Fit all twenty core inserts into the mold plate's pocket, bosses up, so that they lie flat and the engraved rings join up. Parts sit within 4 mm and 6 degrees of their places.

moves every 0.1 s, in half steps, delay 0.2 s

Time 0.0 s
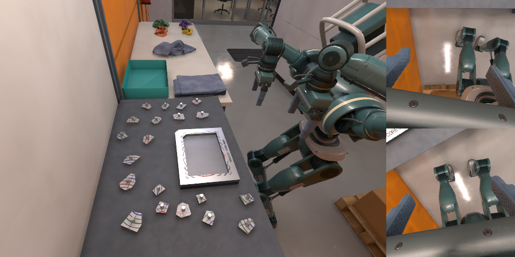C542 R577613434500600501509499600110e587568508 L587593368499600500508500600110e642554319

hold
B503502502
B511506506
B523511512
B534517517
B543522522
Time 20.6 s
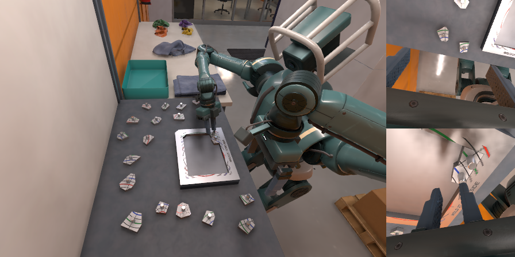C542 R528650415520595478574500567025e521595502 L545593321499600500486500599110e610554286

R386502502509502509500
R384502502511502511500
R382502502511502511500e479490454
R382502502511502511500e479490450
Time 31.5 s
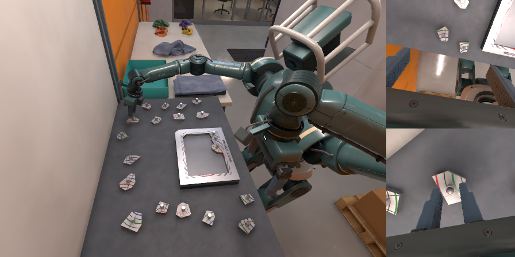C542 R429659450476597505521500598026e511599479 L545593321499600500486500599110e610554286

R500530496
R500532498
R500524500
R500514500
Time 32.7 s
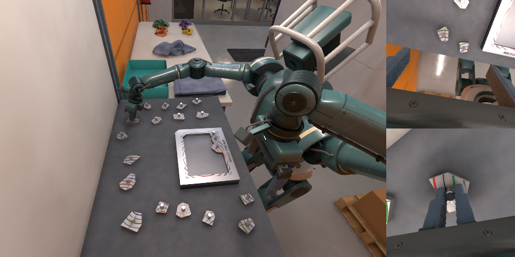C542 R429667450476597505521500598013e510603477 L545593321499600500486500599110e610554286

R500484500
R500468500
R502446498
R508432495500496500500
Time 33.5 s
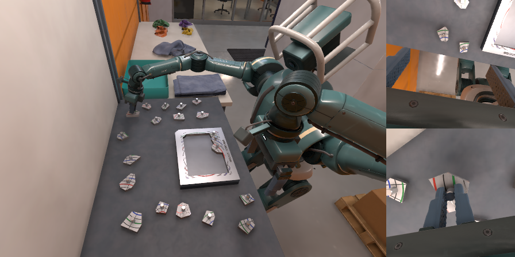C542 R433651447476597504516500599013e511596481 L545593321499600500486500599110e610554286

R600492443500458500500
R606498439500454500500
R609498437500454498500
R609498437500454498500
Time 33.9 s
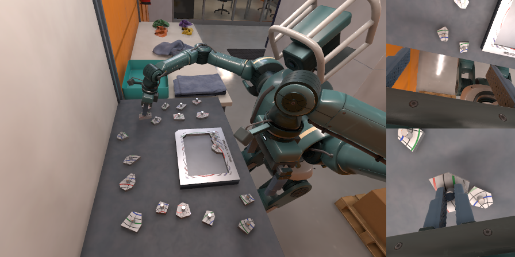C542 R452647436475597497487499599013e516591493 L545593321499600500486500599110e610554286

R607500437500454500500
R607500437500454500500
R607500437500454498500e498492496
R607500437500452498500e493490483
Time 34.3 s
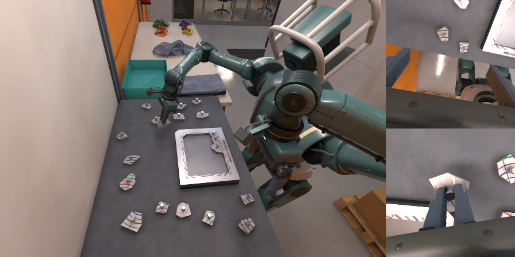C542 R476647423478597489454499589013e518590497 L545593321499600500486500599110e610554286

R609500437500452500500e490494477
R609498437500454500500e486494469
R607498437500454498500e483492459
R605500437498454498500
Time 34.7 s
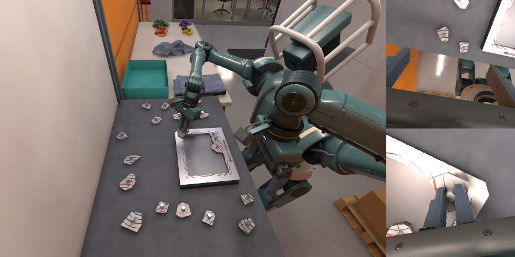C542 R500647409483597482425499567013e517589494 L545593321499600500486500599110e610554286

R606500439498456500500
R606500441500456500500
R592498446500460500500
R575500457500466500500
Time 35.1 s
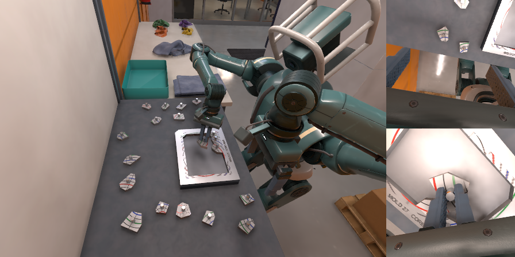C542 R523647395490597477407499538013e513587483 L545592321499600500486500599110e610554286

R554508472500476498500
R531516482500486498500
R515526491
R504532496
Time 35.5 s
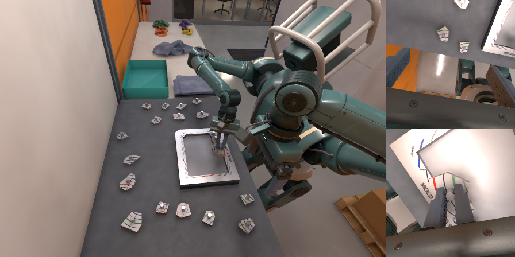C542 R538649387496597476401500516013e510587470 L545593321499600500486500599110e610554286

R500530500
R498520500
R500510500
hold
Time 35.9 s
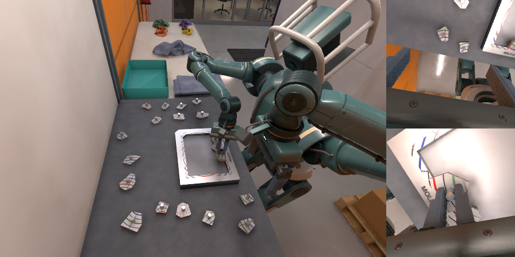C542 R539655386497597476401500514013e509591467 L545593321499600500486500599110e610554286

hold
hold
R500502502
R500508504
R500512502
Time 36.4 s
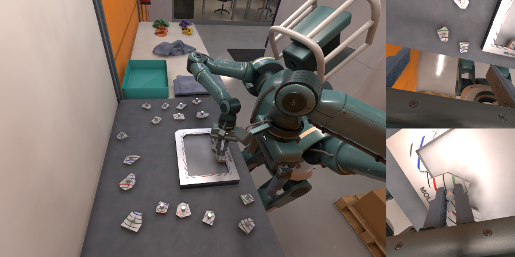C542 R539656386497597476401500514013e509592467 L545593321499600500486500599110e610554286

R500512500
R502512500
R502514502
R502514502
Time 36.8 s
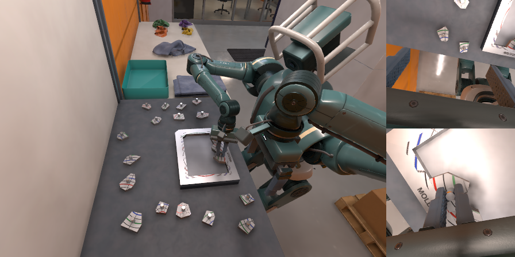C542 R539659387497597476401500514013e509594467 L545593321499600500486500599110e610554286

R502510502
R500504502
R500502500
hold
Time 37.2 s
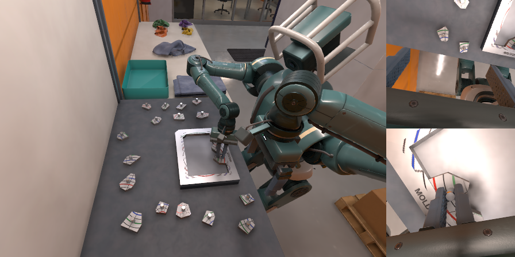C542 R539662387497597476401500514013e509596467 L545592321499600500486500599110e610554286

hold
R500502500500500500513
hold
R500502500
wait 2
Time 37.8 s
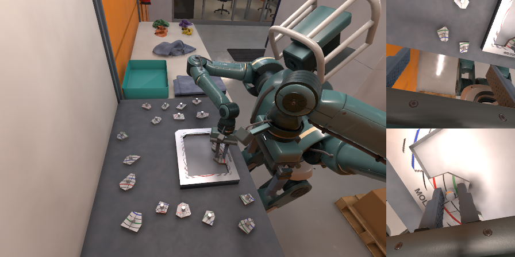C542 R539662387497597476401500514025e509596467 L545593321499600500486500599110e610554286

hold
R500486500
R500472500
R496460502500502502500e501468508
R486452501498504502500
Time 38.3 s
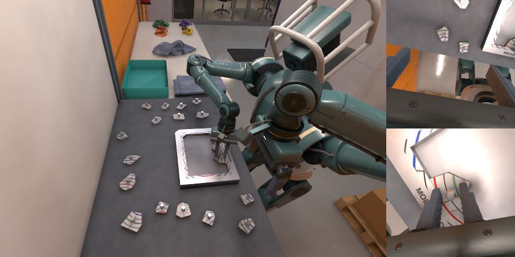C542 R539660387497597476401500514026e509595467 L545593321499600500486500599110e610554286

R468456500498510500500
R446470498498518500500
R418484496496528500500
R398494495494534502500
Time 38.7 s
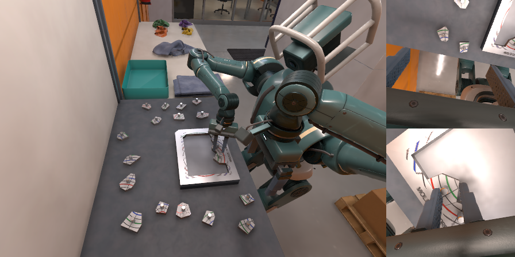C542 R534651387495597475402500520026e510589470 L545593321499600500486500599110e610554286

R386498496494536502500
R382500496494538504500
R382500496494540504500
R382500496494540504500
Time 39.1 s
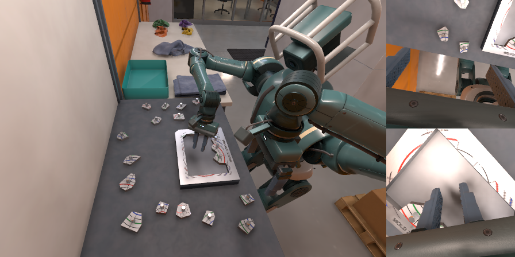C542 R511649386487596474411500545026e510590475 L545593321499600500486500599110e610554286

R382498496494540506500e497502484
R382498496494538506500e497498480
R382498496496538506500
R380498496495540508500
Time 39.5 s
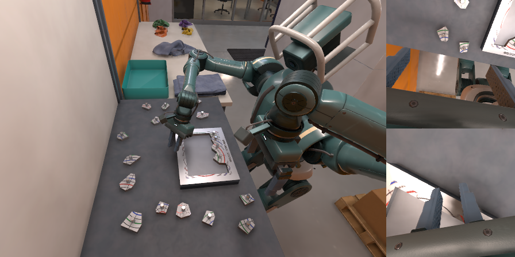C542 R485649385477594475428501570026e510592474 L545593321499600500486500599110e610554286

R382500496495540508500
R388502496496538506500
R402512495498532506500
R420522494498526506500
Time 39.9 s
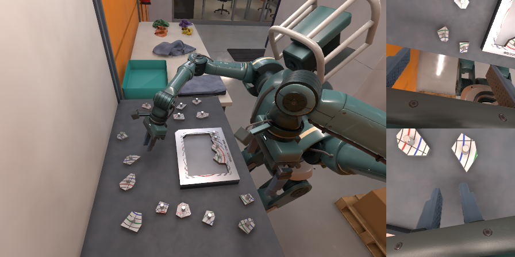C542 R458649385466592481452501588026e509593465 L545592321499600500486500599110e610554286

R444530496500518504500
R468534498500510504500
R486530497
R496522498500502502500
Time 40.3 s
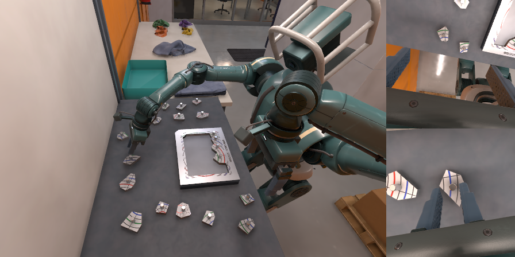C542 R443654385461591486468500595026e509597453 L545593321499600500486500599110e610554286

R500510498
R502504498
hold
hold
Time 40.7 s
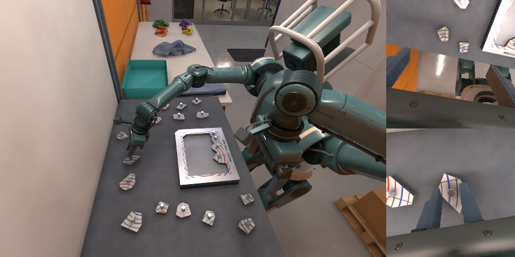C542 R442658384459590487470500595026e509600451 L545593321499600500486500599110e610554286

R498512500
R498526498
R500532498
R500530500
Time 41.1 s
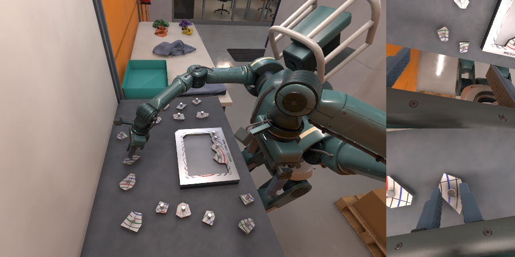C542 R442660384459590487470500595026e509600451 L545592321499600500486500599110e610554286

R500524500
R500516500
hold
hold
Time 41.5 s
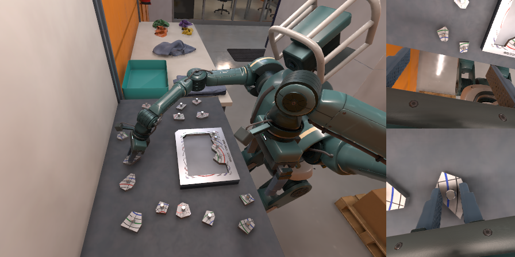C542 R442666384459590487469500595026e510604450 L545593321499600500486500599110e610554286

hold
R500500500500500500474
hold
hold
hold
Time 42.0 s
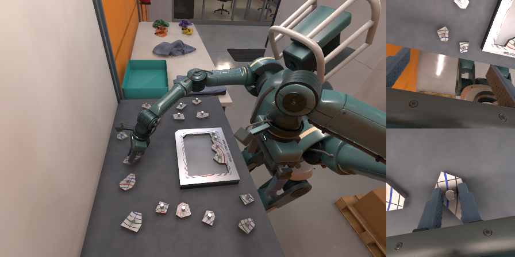C542 R442667384459590487469500595019e510604450 L545593321499600500486500599110e610554286

hold
hold
R500492500
R500480500
R500458500
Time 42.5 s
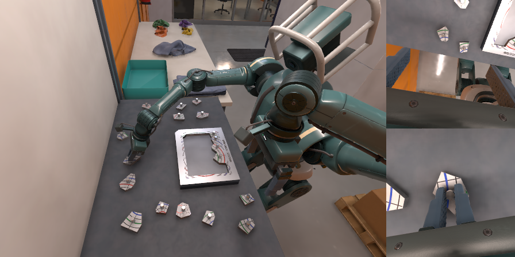C542 R442667384459590487469500595013e510604450 L545593321499600500486500599110e610554286

R504440502
R515430509500498500500
R533432516500494500500
R554446528500490500500
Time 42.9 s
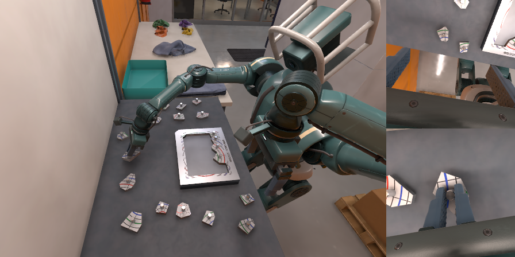C542 R442657384460591487469500595013e509600451 L545593321499600500486500599110e610554286

R576466537500486500500
R591482546500484500500
R603494553500482500500
R608500556500480500500
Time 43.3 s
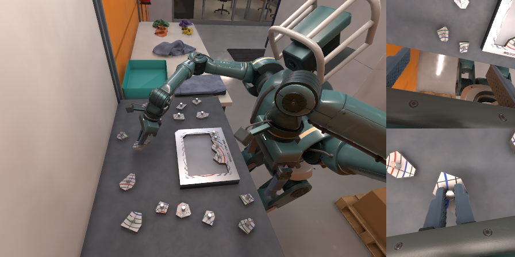C542 R456647391460590483461500592013e509592466 L545593321499600500486500599110e610554286

R610502556500480498500
R609500554500482498500
R607500553500482500500
R599500549500482500500e533494566
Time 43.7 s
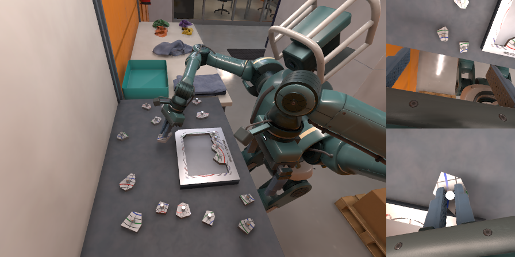C542 R479647403463590478449500586013e514590487 L545593321499600500486500599110e610554286

R585502542502484498500e530492556
R564506530502488498500
R543516521500492498500
R523524512
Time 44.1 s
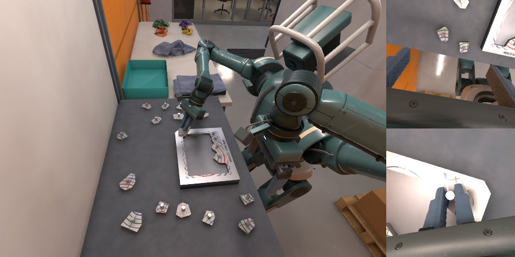C542 R499647413466590474438500579013e521589501 L545593321499600500486500599110e610554286

R508532505
R502530500
R502524498
R500514498
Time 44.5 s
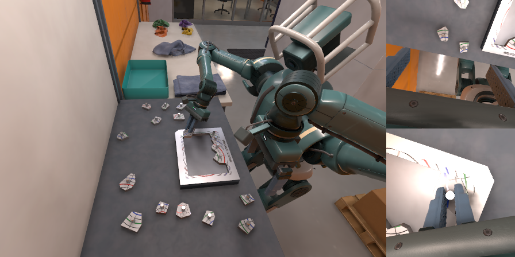C542 R503653415468591473437501577013e522592505 L545593321499600500486500599110e610554286

R500506500
hold
hold
R500504500
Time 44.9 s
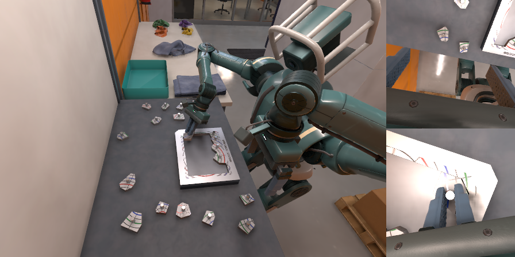C542 R503656415468591473437501577013e522594504 L545593321499600500486500599110e610554286

R500510500
R502512500
R500512500
R500514502
R498516502
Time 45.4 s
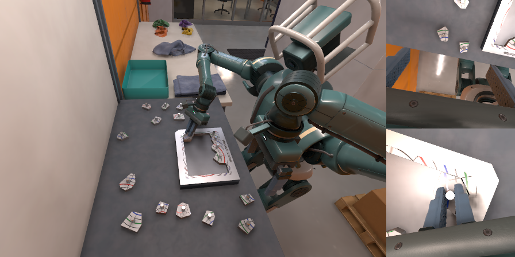C542 R503658415468591473437501577013e522595504 L545593321499600500486500599110e610554286

R498514502500500502500
R500510502
R500504502
hold
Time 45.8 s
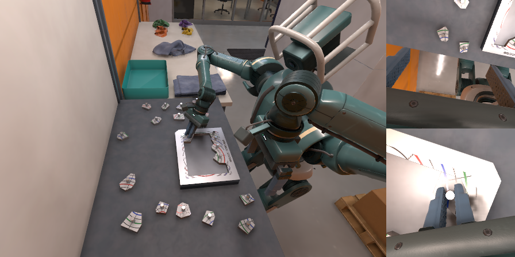C542 R503661415467590473437500577013e522597504 L545593321499600500486500599110e610554286

hold
R500504500500500500513
hold
R500500500
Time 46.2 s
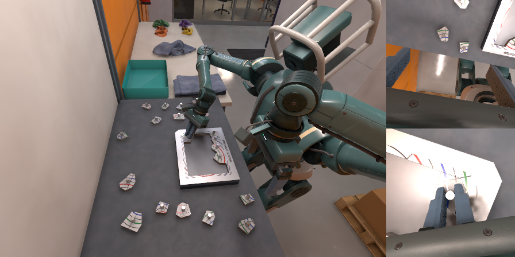C542 R503662415467590473437500577014e522597504 L545593321499600500486500599110e610554286

hold
hold
R500500500
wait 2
R500486500
R500472500
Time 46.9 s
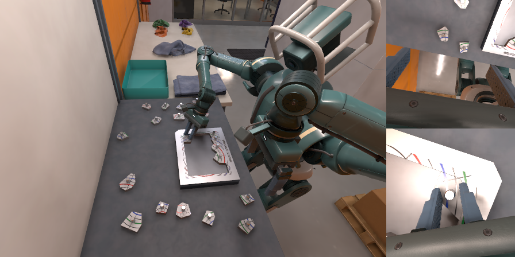C542 R503662416467590473436500577026e522598504 L545593321499600500486500599110e610554286

R502456504502500498500
R503448512502504496500
R504454530504510494500
R507470551509516489500e522470524
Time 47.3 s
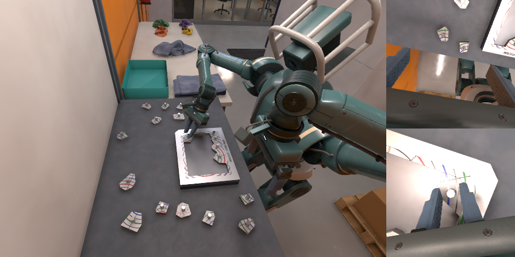C542 R503656416468591473437500577026e522595505 L545593321499600500486500599110e610554286

R511486573513522481500e530482534
R512496589516526477500e539492547
R513500597514528475500
R515502603514532473500
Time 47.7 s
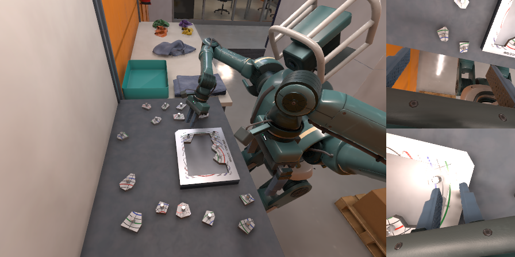C542 R505649427473595483446500584026e527589511 L545593321499600500486500599110e610554286

R515502603512532471500
R515502603510532471500
R515502603510532471500
R515502603508532468500
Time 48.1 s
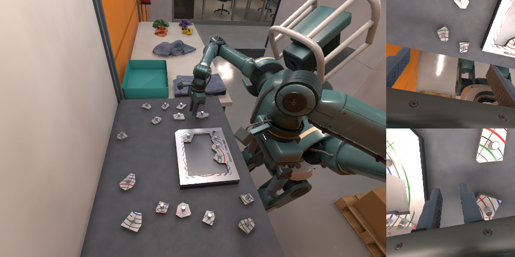C542 R508649449491599496467501594026e539590522 L545593321499600500486500599110e610554286

R513502605506532468500
R513502605504530470500
R515500601502530470500
R515502599500530470500
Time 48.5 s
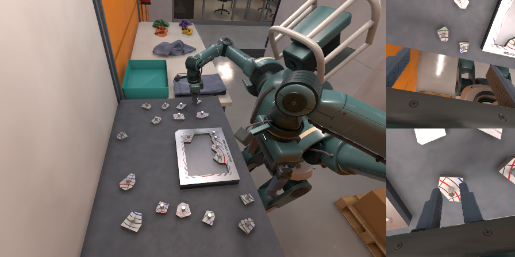C542 R511649471513599500491501600026e551594530 L545593321499600500486500599110e610554286

R512512589500526474500
R509522573500522478500
R507530551499516484500
R504534530501510492500
